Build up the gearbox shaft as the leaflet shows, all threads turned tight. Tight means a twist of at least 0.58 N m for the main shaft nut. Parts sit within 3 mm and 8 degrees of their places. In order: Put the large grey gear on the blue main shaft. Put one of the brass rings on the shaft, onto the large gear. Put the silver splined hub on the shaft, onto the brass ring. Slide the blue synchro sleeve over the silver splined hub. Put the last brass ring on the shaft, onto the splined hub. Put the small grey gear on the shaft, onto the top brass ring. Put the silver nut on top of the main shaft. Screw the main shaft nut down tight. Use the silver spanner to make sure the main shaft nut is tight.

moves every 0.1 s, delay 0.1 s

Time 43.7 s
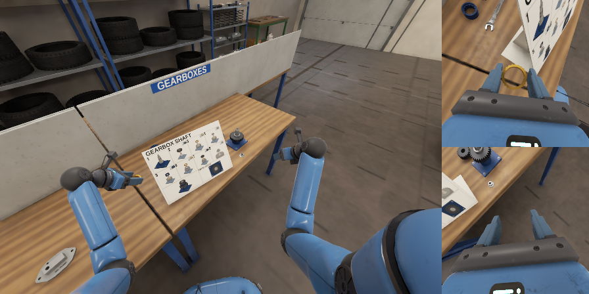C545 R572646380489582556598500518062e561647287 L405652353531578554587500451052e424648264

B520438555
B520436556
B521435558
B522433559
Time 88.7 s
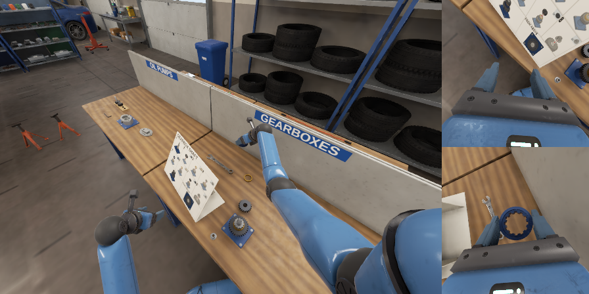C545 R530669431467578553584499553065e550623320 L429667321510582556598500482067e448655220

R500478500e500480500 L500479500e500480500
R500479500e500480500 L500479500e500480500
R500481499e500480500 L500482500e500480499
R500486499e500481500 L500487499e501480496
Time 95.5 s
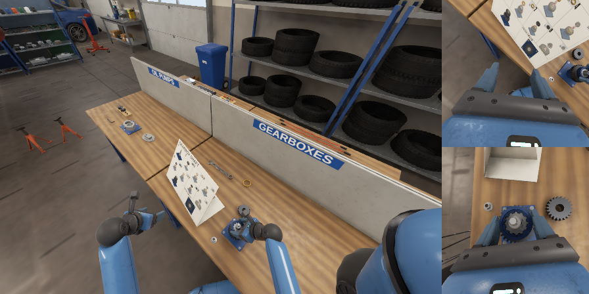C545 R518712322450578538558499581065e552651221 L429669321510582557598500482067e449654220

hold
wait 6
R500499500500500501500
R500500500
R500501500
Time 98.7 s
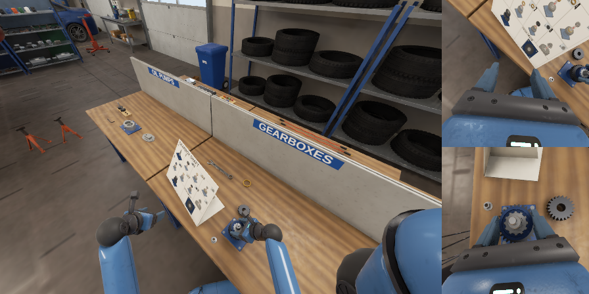C545 R518714322449578537558499581065e551651222 L429669321510582557598500482067e449654220

hold
hold
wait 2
R500493500
R500485500
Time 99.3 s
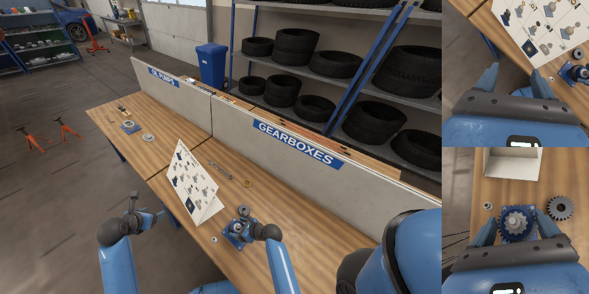C545 R518713322449578537558499581080e551651222 L429669321510582557598500482067e449654220

R500474500
R500464501500501500500
R502465506500503500500
R504472513499504500500
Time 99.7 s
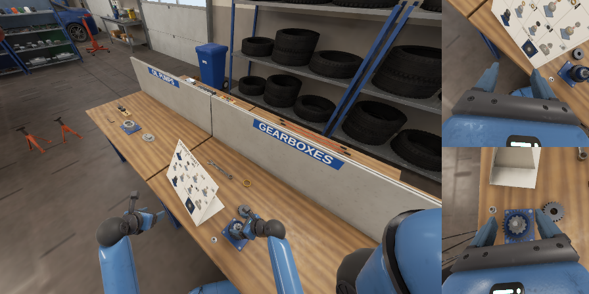C545 R518700322450578538559499581080e551650220 L429669321510582557598500482067e449654220

R508482527499508500500
R512491541500511500500
R514501548500512500500
R515509550500512500500
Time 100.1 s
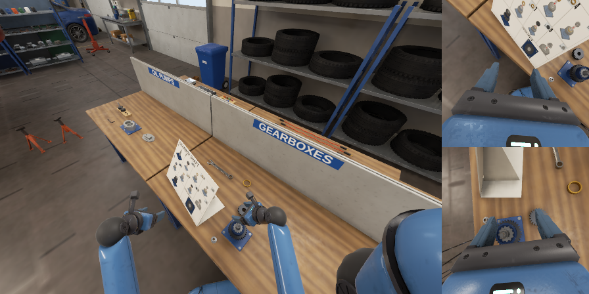C545 R522694336455578544569500572080e551653229 L429669321510582557598500482067e449654220

R515513550500512500500
R516516549500512500487
R515518548500511500500
R515520547500511499500
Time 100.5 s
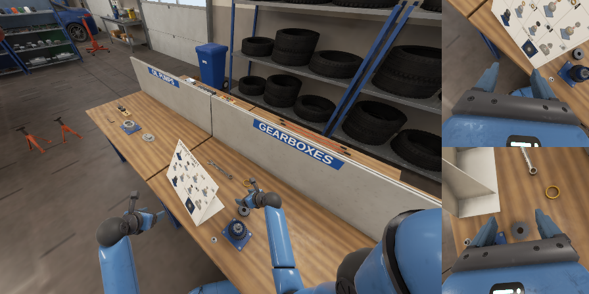C545 R529700358463578551581501558080e550655246 L429669321510582557598500482067e449654220

R514521547500510499500
R514522547501509500500
R514523546501509500500
R514525544500508499500
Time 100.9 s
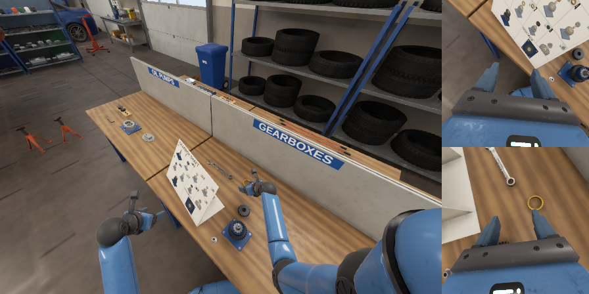C545 R535710379471578556589500546067e550654265 L429669321510582557598500482067e449654220

R513524541500507499500
R511522535500506500500
R508518524500504500500
R505512514
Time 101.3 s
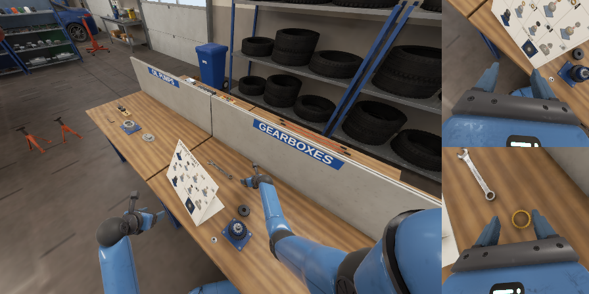C545 R540720396477578558593500537067e551649285 L429669321510582557598500482067e449654219

R502506505
hold
R500499499500501500500
hold
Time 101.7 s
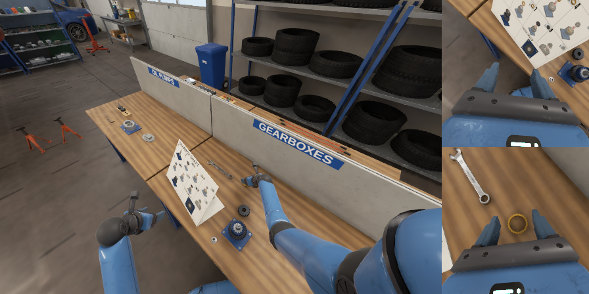C545 R541722399477578558593500536067e552646291 L429669321510582557598500482067e449654220

hold
hold
R500505501
R499511501
R499516501
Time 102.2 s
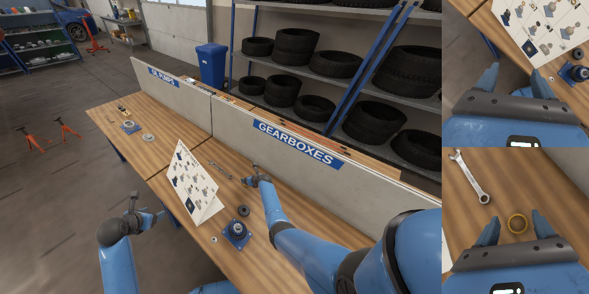C545 R541723399478578558594500535067e552646291 L429669321510582557598500482067e449654220

R499520501
R500515501
R500508500
R500503499
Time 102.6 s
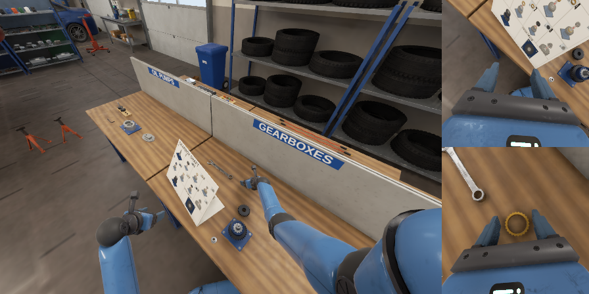C545 R541730400478578558594500535067e552642297 L429669321510582557598500482067e449654220

hold
hold
hold
R500500500500500500460
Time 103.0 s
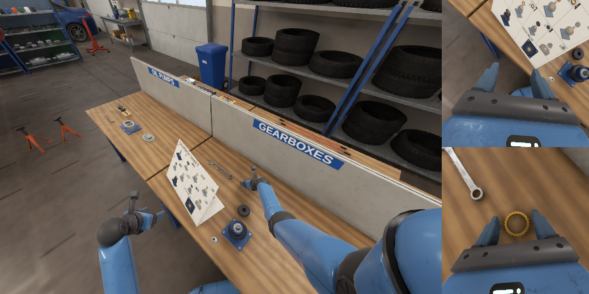C545 R541731400478578558594500535067e552642298 L429669321510582557598500482067e449654220

R500500500500500500460
R500500500500500500460
hold
R500499500500500500460
R500499500500500500490
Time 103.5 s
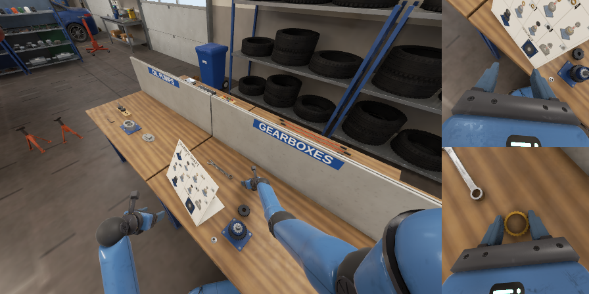C545 R541732399478578558594500535052e552642298 L429669321510582557598500482067e449654220

R500499500500500500490
R500499500500500500490
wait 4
R500494499
R499488496
R496482486500499500500
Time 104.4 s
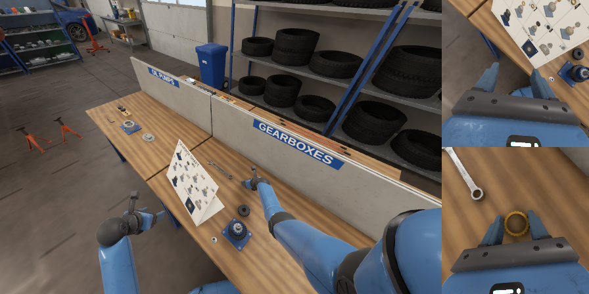C545 R541730399478578558594500535052e552643297 L429669321510582557598500482067e449654220

R493476476500498500500
R490472466500497500500
R488471459501496500500
R487473455501495500500
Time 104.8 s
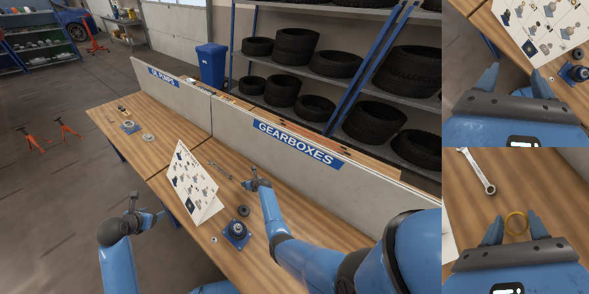C545 R538720390477578557593500538052e550651279 L429669321510582556598500482067e449654220

R486474454500495501500
R486476454500495501500
R486477454500494500500
R486478454500493500500
